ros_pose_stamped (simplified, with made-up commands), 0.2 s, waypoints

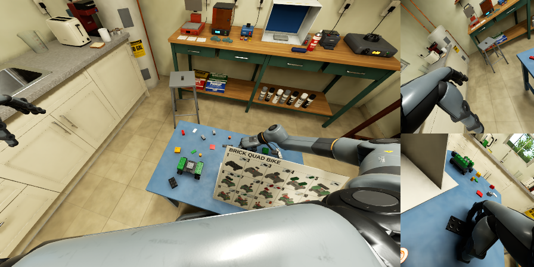R 464 -321 -1, 1 0 -100, 28 96 0, 26, tips 17 17 108, 27 75 109, 6 44 75, -13 40 67. L 433 471 413, 1 0 -100, -100 0 -1, 96, tips 17 13 122, 29 -106 123, 6 -107 125, -18 -107 121. Base. Head -7 55. Camera 122 -9 719, 57 -7 -82, -13 -99 0
right_pose: {position: {x: 0.4637, y: -0.3207, z: -0.0007}, orientation: {x: 0.140, y: 0.990, z: 0.000, w: 0.004}}
right_gripper: {position: 0.0263}
right_thumb: {thumb_x: 0.0175, thumb_y: 0.0170, thumb_z: 0.1076}
right_index: {index_x: 0.0266, index_y: 0.0754, index_z: 0.1086}
right_middle: {middle_x: 0.0056, middle_y: 0.0441, middle_z: 0.0747}
right_ring: {ring_x: -0.0131, ring_y: 0.0405, ring_z: 0.0669}
left_pose: {position: {x: 0.4335, y: 0.4714, z: 0.4128}, orientation: {x: -0.706, y: 0.708, z: -0.003, w: 0.003}}
left_gripper: {position: 0.0960}
left_thumb: {thumb_x: 0.0169, thumb_y: 0.0127, thumb_z: 0.1220}
left_index: {index_x: 0.0291, index_y: -0.1060, index_z: 0.1235}
left_middle: {middle_x: 0.0056, middle_y: -0.1069, middle_z: 0.1246}
left_ring: {ring_x: -0.0180, ring_y: -0.1070, ring_z: 0.1210}
base: {forward: 0.0000, left: 0.0000, turn_left: 0.000}
head: {pan: -0.127, tilt: 0.953}

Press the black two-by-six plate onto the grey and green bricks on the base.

right_pose: {position: {x: 0.4637, y: -0.3209, z: -0.0001}, orientation: {x: 0.140, y: 0.990, z: -0.001, w: 0.004}}
right_gripper: {position: 0.0265}
right_thumb: {thumb_x: 0.0175, thumb_y: 0.0183, thumb_z: 0.1076}
right_index: {index_x: 0.0266, index_y: 0.0749, index_z: 0.1091}
right_middle: {middle_x: 0.0056, middle_y: 0.0442, middle_z: 0.0748}
right_ring: {ring_x: -0.0132, ring_y: 0.0406, ring_z: 0.0670}
left_pose: {position: {x: 0.4337, y: 0.4714, z: 0.4129}, orientation: {x: -0.706, y: 0.708, z: -0.003, w: 0.003}}
